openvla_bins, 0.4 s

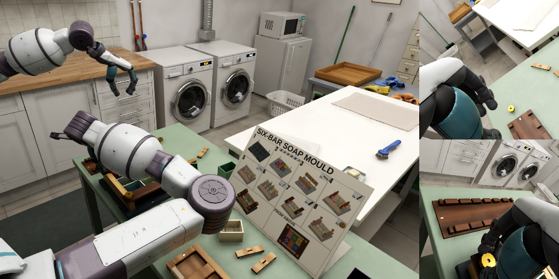R -395 95 1042, -5 85 52, 11 -51 85, 17, tips 17 36 153, 36 72 155, 8 74 154. L -355 -200 1142, -4 86 51, -80 28 -53, 31, tips 21 -32 153, 34 -83 155, 9 -83 154. Base. Camera 728, 4 -86 -52

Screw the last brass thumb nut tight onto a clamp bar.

130 122 124 128 128 128 48 128 124 128 128 131 128 128 133 128 158 171 190 131 57 85 66 128 128 128 128 128 128 128 128 128 128 128 128
